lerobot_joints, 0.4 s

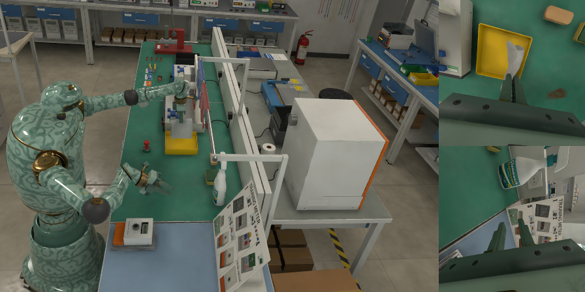R joints 106 52 -106 132 48 -90 32, 567 -198 970, 87 0 -50, 50 -2 87, 27. L joints 95 35 -55 60 124 -143 74, 638 340 1003, 5 0 -100, -1 -100 0, 4. Torso joints 246. Base. Camera 538 -1417 2107, 15 80 -58, 99 -12 9
{"right_j1.pos": 106.0, "right_j2.pos": 52.1, "right_j3.pos": -105.6, "right_j4.pos": 131.5, "right_j5.pos": 48.4, "right_j6.pos": -90.1, "right_j7.pos": 32.1, "right_grip.pos": 24, "left_j1.pos": 95.0, "left_j2.pos": 34.8, "left_j3.pos": -55.2, "left_j4.pos": 59.8, "left_j5.pos": 123.6, "left_j6.pos": -143.3, "left_j7.pos": 74.4, "left_grip.pos": 3, "t1.pos": 245.8, "forward.pos": 0.0, "left.pos": 0.0, "turn_left.pos": 0.0}

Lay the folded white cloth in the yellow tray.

{"right_j1.pos": 106.0, "right_j2.pos": 52.1, "right_j3.pos": -105.6, "right_j4.pos": 131.5, "right_j5.pos": 48.4, "right_j6.pos": -90.2, "right_j7.pos": 32.1, "right_grip.pos": 24, "left_j1.pos": 93.9, "left_j2.pos": 36.6, "left_j3.pos": -51.7, "left_j4.pos": 53.7, "left_j5.pos": 116.2, "left_j6.pos": -141.1, "left_j7.pos": 63.2, "left_grip.pos": 5, "t1.pos": 245.8, "forward.pos": -0.1, "left.pos": -0.1, "turn_left.pos": 0.0}
